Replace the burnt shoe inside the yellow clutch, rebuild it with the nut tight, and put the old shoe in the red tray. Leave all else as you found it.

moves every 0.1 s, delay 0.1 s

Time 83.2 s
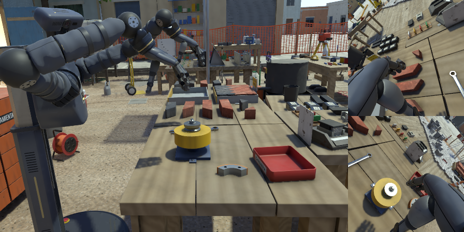C517 R492544468500600500596500527096t515488623i521606624m504606625r487607622l472604602e405519417 L515536560500600500404500473096t515512623i521394624m504394625r487393622l472396602e443519610

hold
R500497500 L500497500
R500490500e500491500 L500490500e500491500
R500482500e500482500 L499482500e500482500
R499477501e500478500 L499477500e500478500
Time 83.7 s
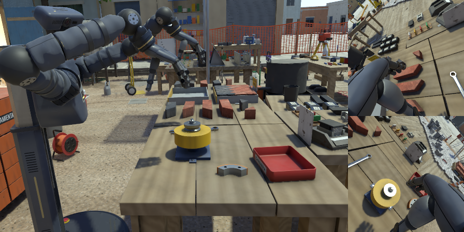C517 R492541468500600500596500527096t515488623i521606624m504606625r487607622l472604602e406517418 L516533559500600500404500473096t515512623i521394624m504394625r487393622l472396602e443517610

R499476501e500478500 L500477501e500478499
R500480500e500479500 L500480500e500479500
R500487500e499484499 L500487500e501485502
hold
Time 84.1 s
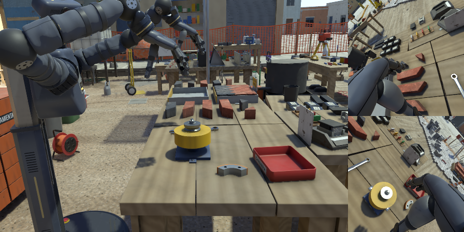C517 R492532468500600500596500527096t515488623i521606624m504606625r487607622l472604602e406507418 L515523559500600500404500473096t515512623i521394624m504394625r487393622l472396602e443507609

hold
hold
hold
hold
B500500499
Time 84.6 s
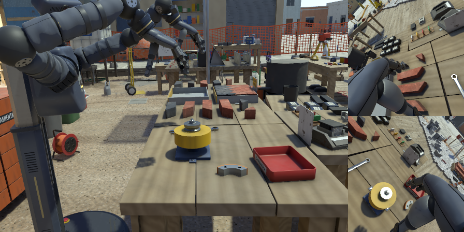C517 R492531468500600500596500527096t515488623i521606624m504606625r487607622l472604602e405506417 L515523560500600500404500473096t515512623i521394624m504394625r487393622l472396602e443506610

B500500494
B500500484
B500500474
R499500498 L499499498 B500500465
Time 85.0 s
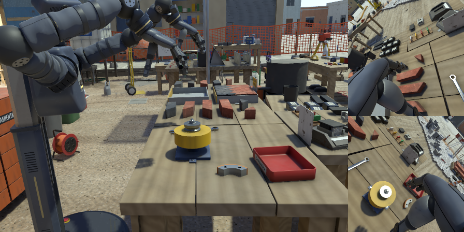C517 R490531465500600500597500524096t515488623i521606624m504606625r487607622l472604602e400505416 L516523555500600500403500476096t515512623i521394624m504394625r487393622l472396602e446506607

B500500456
L499500498 B500500448
L500500499 B500500442
R499500499 B500500436
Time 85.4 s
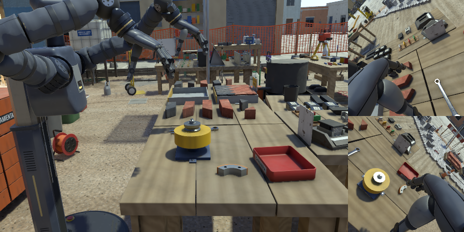C517 R477531447500600500600500510096t515488623i521606624m504606625r487607622l472604602e380506412 L516523533500600500400500490096t515512623i521394624m504394625r487393622l472396602e454506593

B500500430
L499499499 B500500426
B500500423
B500500421
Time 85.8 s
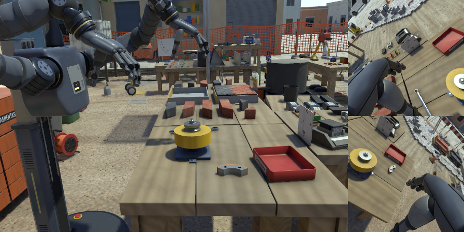C517 R456531427500600500600500491096t515488623i521606624m504606625r487607622l472604602e357506411 L511523504500600500400500509096t515512623i521394624m504394625r487393622l472396602e461506577

B500500421
B500500421
B500500423
B500500426
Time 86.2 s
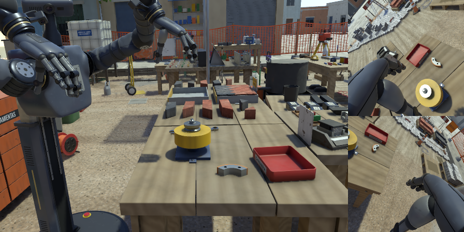C517 R425531408500600500594500467096t515488623i521606624m504606625r487607622l472604602e325506416 L497523470500600500406500533096t515512623i521394624m504394625r487393622l472396602e466506552

B500500430
L500500501 B500500435
B500500441
B500500449
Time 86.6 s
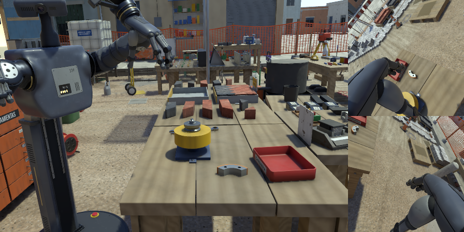C517 R391531397500600500584500445096t515488623i521606624m504606625r487607622l472604602e293506430 L475523440500600500416500554096t515512623i521394624m504394625r487393622l472396602e464506525

L501500501 B500500457
R501499501 B500500465
R502499501 L502500502 B500500474
B500500484
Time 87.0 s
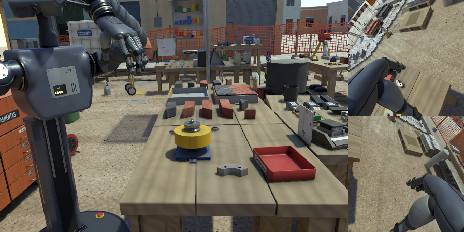C517 R374531395500600500577500436096t515488623i521606624m504606625r487607622l472604602e283506438 L462523428500600500423500564096t515512623i521394624m504394625r487393622l472396602e462506516

R502500500 L502500501 B500500493
B506500491
B517500479
R501500499 B530499463
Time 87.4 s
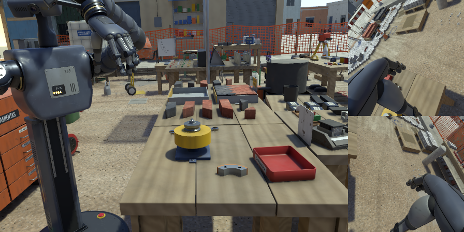C517 R369531395500600500575500433096t515488623i521606624m504606625r487607622l472604602e280506440 L459523424500600500425500567096t515512623i521394624m504394625r487393622l472396602e462506512

R501502496 L501503495 B541498449
R500503496 B549497439
L499501497 B553497434
R499500500 B555497433
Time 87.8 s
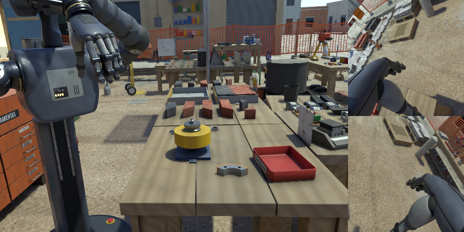C517 R359531383500600500564500423096t515488623i521606624m504606625r487607622l472604602e277506442 L452523399500600500436500577096t515512623i521394624m504394625r487393622l472396602e468506486

B553497435
B547497440
B539498451
B529499466
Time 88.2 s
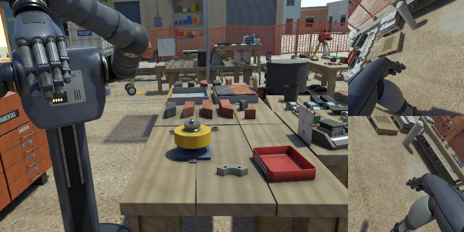C517 R343531370500600500547500412096t515488623i521606624m504606625r487607622l472604602e274506444 L437523367500600500453500588096t515512623i521394624m504394625r487393622l472396602e470506449

B516499481
R502498503 L502498504 B505499495
L502497505 B500499508
R501498503 B501500519
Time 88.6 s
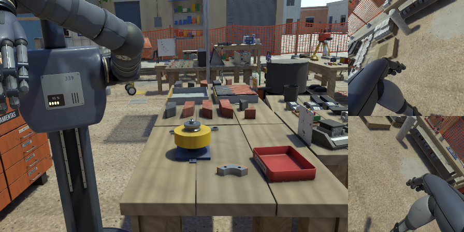C517 R337532366500600501541501409096t515488623i521606624m504606625r487607622l472604602e274506444 L430523356500600501459500591096t515512623i521394624m504394625r487393622l472396602e469506436

B504500528
R503501497 L503502497 B506500537
B507500545
L503500501 B508500553
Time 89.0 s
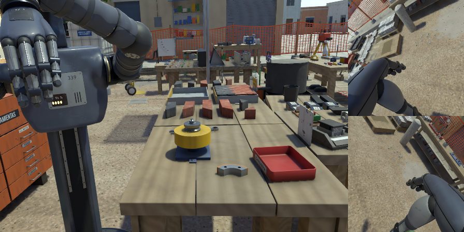C517 R351532360500600500550500413096t515488623i521606624m504606625r487607622l472604602e283505429 L446523360500600500450500587096t515512623i521394624m504394625r487393622l472396602e478506444

B509500560
R501499501 B509500566
B510500571
B511500576
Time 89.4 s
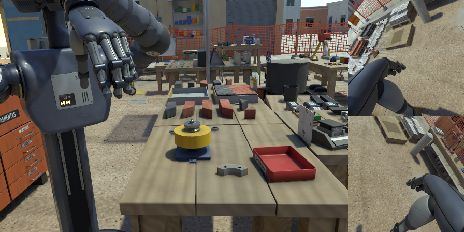C517 R381531352500600500565500424096t515488623i521606624m504606625r487607622l472604602e302505405 L474523370500600500435500576096t515512623i521394624m504394625r487393622l472396602e491506459

L501500501 B512500579
R502499501 B512500581
B512500582
R500500501 B512501582
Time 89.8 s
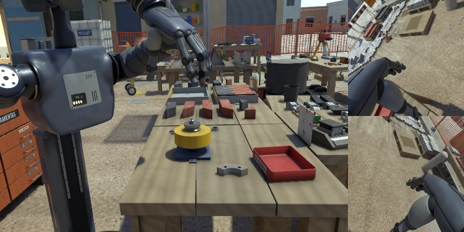C517 R421531349500600500581500442096t515488623i521606624m504606625r487607622l472604602e331505382 L507523388500600500419500558096t515512623i521394624m504394625r487393622l472396602e502506479

B512501580
B511500576
B510500571
B510500566
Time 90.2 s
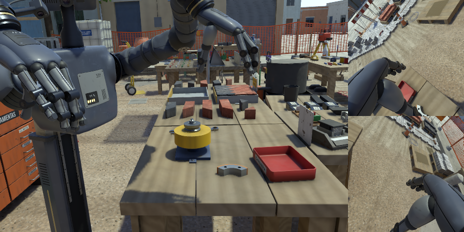C517 R459531356500600500593500462096t515488623i521606624m504606625r487607622l472604602e363505367 L534523414500600500407500538096t515512623i521394624m504394625r487393622l472396602e507506501

B509500560
B508500553
R499500500 L499500499 B507500544
R498499500 B506500535
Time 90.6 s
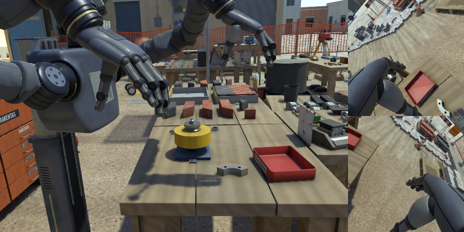C517 R486531367500600500598500479096t515488623i521606624m504606625r487607622l472604602e388505361 L549523437500600500402500521096t515512623i521394624m504394625r487393622l472396602e508506516

R498499499 B504500525
B502500515
R498500499 L498499499 B501500506
hold
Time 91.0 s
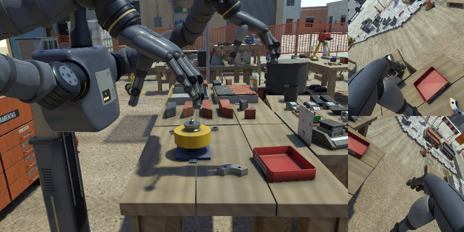C517 R496531372500600500599500486096t515488623i521606624m504606625r487607622l472604602e396506360 L554523446500600500401500514096t515512623i521394624m504394625r487393622l472396602e508506521

hold
hold
L501500500
hold
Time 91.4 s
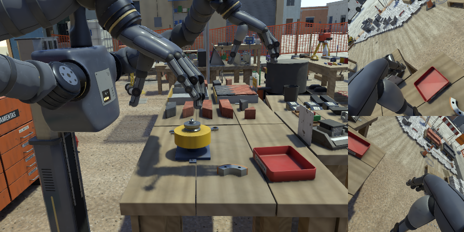C517 R495531372500600500599500486096t515488623i521606624m504606625r487607622l472604602e396506360 L553523446500600500401500514096t515512623i521394624m504394625r487393622l472396602e508506521

hold
hold
Lm500501500
Li498500500m500515500r500508501l500501501
Li496500500m500547485r500538496l502520507
